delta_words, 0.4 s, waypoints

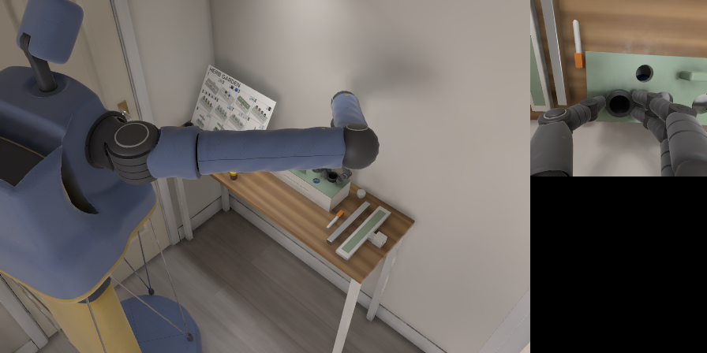R 276 1324 1286, 0 100 1, -72 -1 70, 42, tips 0 -32 177, 15 31 178, -15 32 178. Base. Camera 1441, 0 72 69, 100 0 0

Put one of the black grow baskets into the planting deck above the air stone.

R down 6 tipnear 1 close 15t500504499i500497499m500497499 B500501500
